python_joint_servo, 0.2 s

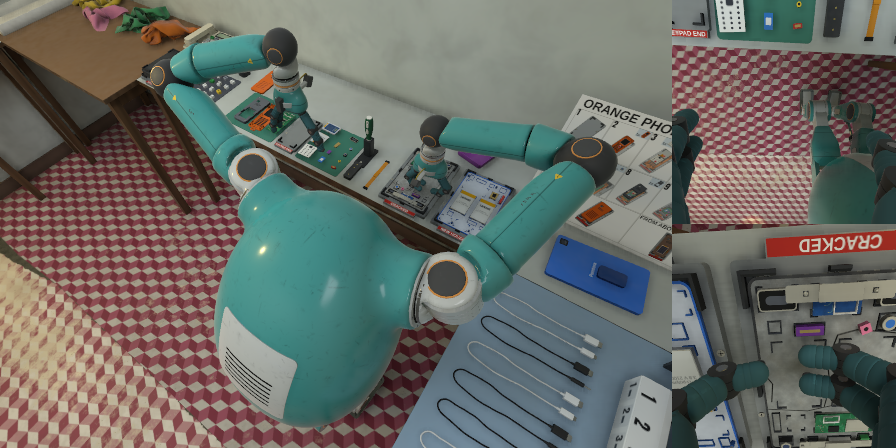R joints 132 50 -94 116 96 -74 2, 439 -33 25, 11 0 -99, -1 100 -1, 20, tips 0 -19 130, 12 18 131, -12 18 131. L joints 129 108 -57 139 -46 104 -22, 277 279 199, 0 0 -100, 0 -100 0, 126, tips 0 75 145, 12 -74 147, -12 -74 147. Torso joints 365. Base. Camera -213 -258 827, 42 38 -82, 59 -80 -6
right.servo_j([2.297, 0.870, -1.633, 2.022, 1.677, -1.287, 0.038])
right.gripper.move(0.020)
right.move_thumb(0.000, -0.019, 0.130)
right.move_index(0.012, 0.018, 0.131)
right.move_middle(-0.012, 0.018, 0.131)
left.servo_j([2.255, 1.890, -0.989, 2.430, -0.806, 1.813, -0.382])
left.gripper.move(0.126)
left.move_thumb(0.000, 0.075, 0.145)
left.move_index(0.012, -0.074, 0.147)
left.move_middle(-0.012, -0.074, 0.147)
torso.move(0.365)
base.move(0.000, 0.000, 0.000)

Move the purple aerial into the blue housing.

right.servo_j([2.301, 0.815, -1.633, 2.031, 1.652, -1.278, 0.108])
left.servo_j([2.256, 1.889, -0.989, 2.430, -0.806, 1.813, -0.381])
